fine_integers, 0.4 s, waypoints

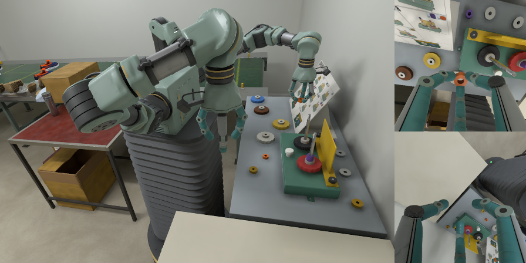R 380 -357 404, 0 0 -100, -34 94 0, 52, tips 0 -34 146, 30 17 146, -29 17 146. L 537 260 235, 0 1 -100, 76 -65 0, 21, tips 0 19 146, 16 -9 146, -16 -9 146. Base. Camera 541 -806 736, -38 75 -54, 91 39 -10
37972,-35730,40363,5475,-30908,20,5153,0,-3380,14643,2960,1682,14630,-2905,1657,14628,53678,25959,23534,-28474,-13149,-14,2104,0,1898,14595,1591,-932,14557,-1583,-889,14583,0,0,0

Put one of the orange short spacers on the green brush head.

37955,-35814,40344,5475,-30911,-5,5141,0,-3317,14674,2926,1638,14635,-2934,1663,14635,57292,16871,26145,-28470,-13298,-87,627,0,1179,14312,791,-332,14157,-599,-328,14129,-6,-1,-1
